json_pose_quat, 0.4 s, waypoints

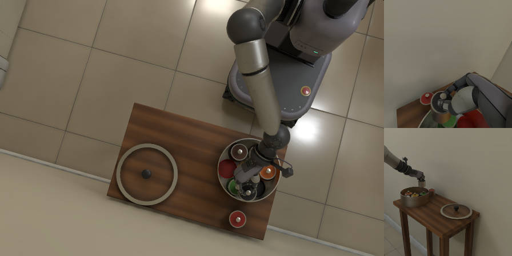R 605 -2 149, 51 42 -75, 64 -77 1, 3, tips 13 28 104, 13 50 105, 6 38 53, -9 35 47. Base. Camera 631 -168 1388, -10 -4 -99, -41 91 0
{"arm": {"position": [0.605, -0.002, 0.149], "rotation": [0.118, -0.879, -0.321, -0.332], "gripper": 0.003, "thumb": [0.013, 0.028, 0.104], "index": [0.013, 0.050, 0.105], "middle": [0.006, 0.038, 0.053], "ring": [-0.009, 0.035, 0.047]}, "base": [0.000, 0.000, 0.000]}

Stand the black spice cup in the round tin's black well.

{"arm": {"position": [0.580, 0.030, 0.141], "rotation": [0.118, -0.879, -0.324, -0.329], "gripper": 0.000, "thumb": [0.014, 0.038, 0.101], "index": [0.015, 0.040, 0.102], "ring": [-0.008, 0.034, 0.048]}, "base": [0.000, 0.000, 0.001]}
